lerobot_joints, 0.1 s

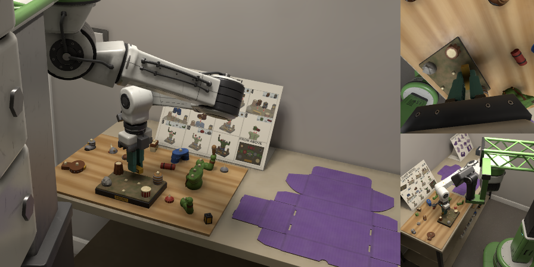R joints 78 72 -115 112 -118 75 -6, 651 -103 915, 1 -1 -100, 74 -67 1, 16. Torso joints 572. Base. Camera -626 -253 1651, 90 -3 -43, 0 -100 7
{"j1.pos": 78.0, "j2.pos": 71.8, "j3.pos": -115.2, "j4.pos": 111.9, "j5.pos": -117.7, "j6.pos": 74.9, "j7.pos": -5.9, "grip.pos": 17, "t1.pos": 572.0, "forward.pos": 0.0, "left.pos": 0.0, "turn_left.pos": 0.0}

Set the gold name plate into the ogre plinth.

{"j1.pos": 79.6, "j2.pos": 73.9, "j3.pos": -118.4, "j4.pos": 117.7, "j5.pos": -118.8, "j6.pos": 74.0, "j7.pos": -9.3, "grip.pos": 13, "t1.pos": 572.0, "forward.pos": 0.1, "left.pos": -0.2, "turn_left.pos": 0.0}
